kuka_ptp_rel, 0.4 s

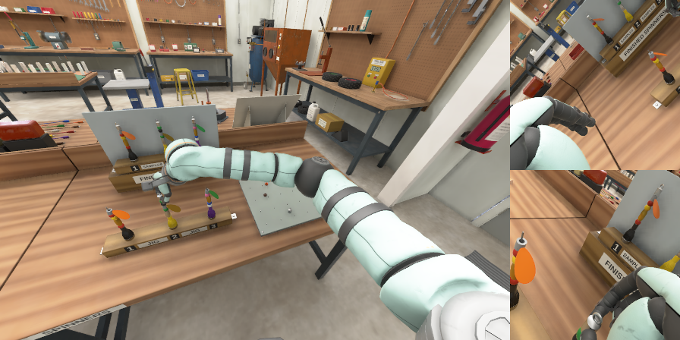R joints 85 28 -63 87 80 -72 81, 546 96 160, -12 28 -95, 92 38 -1, 3, tips 14 27 90, 15 47 92, 5 38 53. L joints -35 84 81 133 131 -105 64, 308 402 318, 0 0 -100, -100 0 0, 81, tips 13 10 103, 18 -89 104, 3 -90 105. Torso joints 227. Base. Head -20 32. Camera 154 -29 550, 72 -30 -63, -34 -94 5

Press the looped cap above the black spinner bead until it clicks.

R: PTP_REL {A1 0.34, A2 -0.02, A3 0.10, A4 -0.09, A5 0.37, A6 -0.26, A7 0.05}
R: GRIP(0.0)
R: SET_thumb({thumb_x -0.3, thumb_y -5.3, thumb_z 2.1})
R: SET_index({index_x -1.2, index_y 4.5, index_z 3.1})
R: SET_middle({middle_x -0.1, middle_y 0.0, middle_z 1.3})
L: PTP_REL {A1 0.01, A2 -0.08, A3 0.00, A4 -0.01, A5 0.01, A6 -0.02, A7 -0.07}
